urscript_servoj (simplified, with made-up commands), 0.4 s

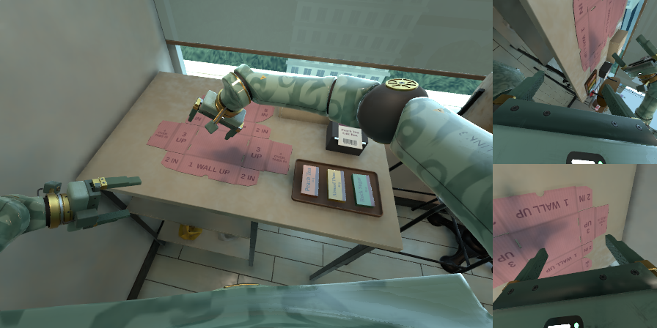R joints 78 5 -96 60 -111 52 57, 576 70 155, 28 46 -85, 19 84 51, 110. L joints -17 51 1 116 105 -58 50, 363 268 135, 42 -69 -59, 31 -50 81, 110. Torso joints 463. Base. Camera 103 -5 629, 57 -4 -82, -7 -100 0
right: servoj([1.3633, 0.0925, -1.6766, 1.0432, -1.9339, 0.8996, 0.9974])
right: rq_move(0)
left: servoj([-0.3049, 0.8863, 0.0189, 2.0180, 1.8356, -1.0122, 0.8654])
left: rq_move(0)
set_torso([0.463])
set_base([0.000, 0.000, 0.0000])

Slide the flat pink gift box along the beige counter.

right: servoj([1.3859, 0.1161, -1.6546, 1.1065, -1.9892, 0.9288, 1.0397])
left: servoj([-0.3324, 1.0035, -0.0121, 2.0562, 1.8622, -0.8742, 0.8336])
set_torso([0.421])
set_base([0.000, 0.000, 0.0001])
